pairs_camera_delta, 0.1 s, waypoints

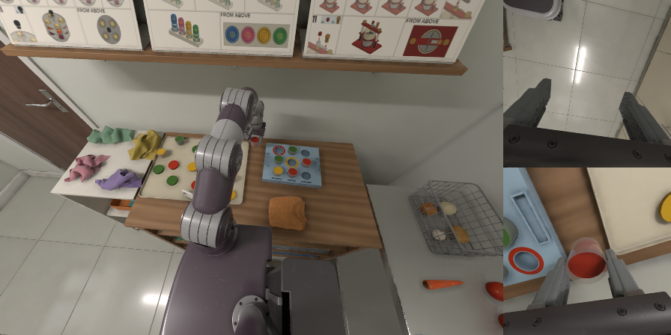R 19 -148 949, 2 45 89, -97 -21 12, 49. L -411 749 289, 0 54 84, -7 84 -54, 94. Base. Head -86 57. Camera 840, 0 -54 -84

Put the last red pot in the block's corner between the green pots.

R: position x=+124 y=+4 z=-1 rotation rx=+0.1 ry=+6.6 rz=+9.9 grip=-6 | L: position x=+0 y=+0 z=+0 | base forward=+0 left=+0 turn_left=+0.0 | head pan=+0.9 tilt=-0.1
